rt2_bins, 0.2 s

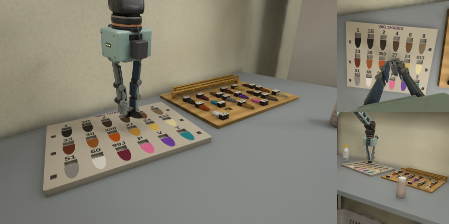R 610 20 85, 15 3 -99, 17 -98 0, 23. Base. Camera 153 236 275, 73 -55 -40, -61 -79 -4

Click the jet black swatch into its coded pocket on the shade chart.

0 127 131 128 128 128 128 255 128 128 128
